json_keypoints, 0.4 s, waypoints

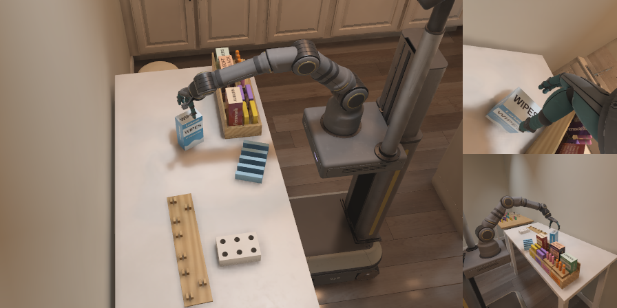R 612 -69 176, 0 -1 -100, 47 -88 1, 74, tips 13 -4 104, 18 82 105, 3 82 106. Base. Camera 636 1169 1373, -9 -64 -76, -99 14 1
{"arm": {"points": [612.3, -68.3, 296.4, 590.5, -27.8, 176.1, 634.4, -110.6, 176.8], "thumb": [12.6, -4.0, 104.3], "index": [18.0, 82.5, 105.4], "middle": [3.3, 82.4, 105.5]}, "base": [0.0, 0.0, 0.000]}

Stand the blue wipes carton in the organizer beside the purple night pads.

{"arm": {"points": [611.0, -69.1, 250.1, 589.7, -27.9, 130.0, 633.1, -110.7, 130.3], "thumb": [12.7, -3.9, 104.4], "index": [17.9, 82.4, 105.4], "middle": [3.4, 82.6, 105.5]}, "base": [0.1, -0.1, 0.000]}
